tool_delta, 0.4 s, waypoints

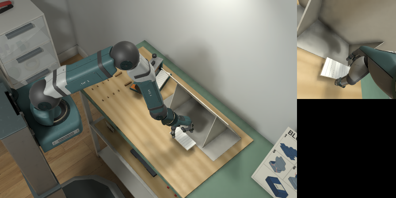R 127 1381 887, 5 99 -13, 95 -1 31, 50, tips 15 2 124, 15 91 125, 6 44 74. Base. Camera 1467, -2 78 62, 100 2 0

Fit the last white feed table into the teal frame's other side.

R499500532500500501499t500500500i500500500m500500499 B500500500
